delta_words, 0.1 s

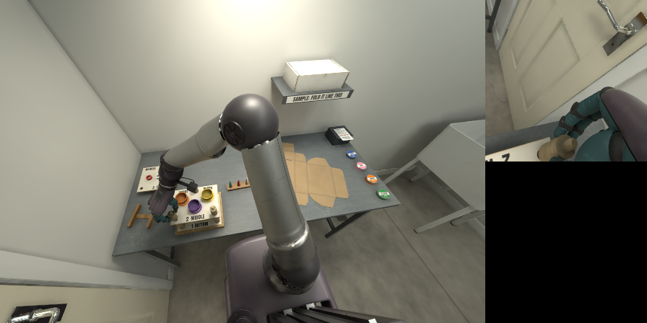R -276 615 236, 0 100 0, -56 0 -83, 19, tips 15 28 124, 23 61 126, 6 61 125, -10 42 56, -22 42 51. Base. Camera 786, 0 78 63, 100 0 0

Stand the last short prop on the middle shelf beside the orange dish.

R left 1 down 14 tipright 1 close 15t502515496i499491497m500494497r500500500l500500500 B500500500
